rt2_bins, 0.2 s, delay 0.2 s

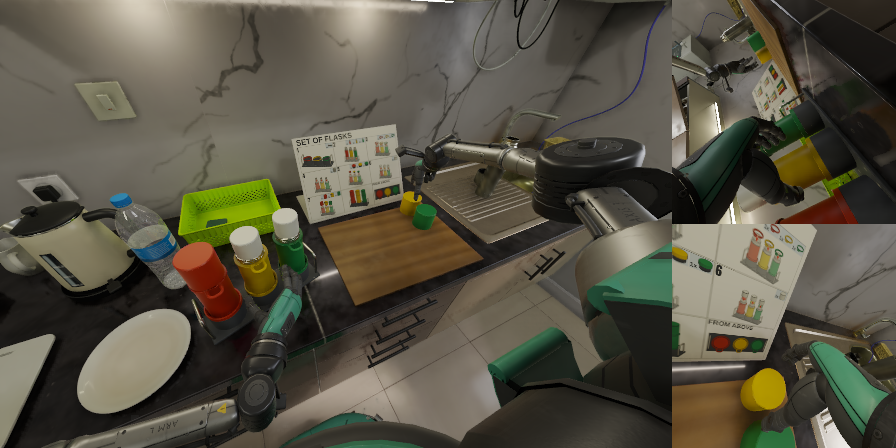R 613 -568 111, 0 0 -100, 81 -58 0, 90, tips 15 -6 124, 24 99 126, 6 99 125, -10 40 66, -21 40 59. L 408 -6 102, 94 29 -17, -30 96 0, 76, tips 15 -1 124, 21 -92 125, 4 -92 126, -13 -92 122, -28 -93 108. Base. Head -23 40. Camera 94 -33 551, 68 -30 -67, -39 -92 1

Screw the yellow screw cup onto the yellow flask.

0 129 128 126 128 128 129 20 128 131 128 128 127 128 128 126 128 128 128 128 128 128 128 128 128 128 128 128 128 55 128 128 128 128 128 128 128 128 128 128 128 128 128 128 128 128 128 128 128 128
